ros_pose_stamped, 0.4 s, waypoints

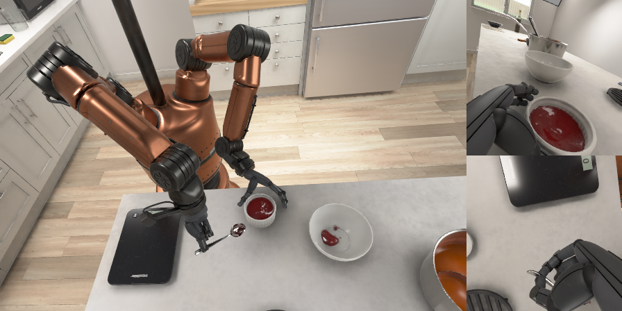R 593 -272 140, 76 -25 -61, -57 19 -80, 0, tips 15 33 90, 16 41 91, 5 37 52, -9 36 47. L 565 -61 32, 59 -69 -42, -76 -65 0, 81, tips 12 24 95, 18 -102 96, 3 -104 96, -11 -103 94. Camera 840 -347 709, -53 41 -75, 70 71 -11
right_pose: {position: {x: 0.5929, y: -0.2722, z: 0.1396}, orientation: {x: -0.523, y: 0.727, z: -0.359, w: 0.261}}
right_gripper: {position: 0.0000}
right_thumb: {thumb_x: 0.0148, thumb_y: 0.0327, thumb_z: 0.0900}
right_index: {index_x: 0.0162, index_y: 0.0415, index_z: 0.0910}
right_middle: {middle_x: 0.0054, middle_y: 0.0374, middle_z: 0.0524}
right_ring: {ring_x: -0.0086, ring_y: 0.0362, ring_z: 0.0467}
left_pose: {position: {x: 0.5652, y: -0.0605, z: 0.0319}, orientation: {x: 0.765, y: -0.353, z: 0.488, w: 0.228}}
left_gripper: {position: 0.0806}
left_thumb: {thumb_x: 0.0123, thumb_y: 0.0241, thumb_z: 0.0952}
left_index: {index_x: 0.0177, index_y: -0.1023, index_z: 0.0958}
left_middle: {middle_x: 0.0029, middle_y: -0.1036, middle_z: 0.0965}
left_ring: {ring_x: -0.0108, ring_y: -0.1034, ring_z: 0.0940}

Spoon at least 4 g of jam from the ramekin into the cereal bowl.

right_pose: {position: {x: 0.5606, y: -0.3040, z: 0.0873}, orientation: {x: -0.539, y: 0.776, z: -0.247, w: 0.216}}
right_thumb: {thumb_x: 0.0180, thumb_y: 0.0428, thumb_z: 0.0850}
right_index: {index_x: 0.0191, index_y: 0.0308, index_z: 0.0826}
right_ring: {ring_x: -0.0087, ring_y: 0.0362, ring_z: 0.0466}
left_pose: {position: {x: 0.5654, y: -0.0603, z: 0.0318}, orientation: {x: 0.765, y: -0.353, z: 0.488, w: 0.228}}
left_gripper: {position: 0.0802}
left_index: {index_x: 0.0176, index_y: -0.1028, index_z: 0.0959}
left_middle: {middle_x: 0.0029, middle_y: -0.1036, middle_z: 0.0964}
left_ring: {ring_x: -0.0107, ring_y: -0.1035, ring_z: 0.0936}
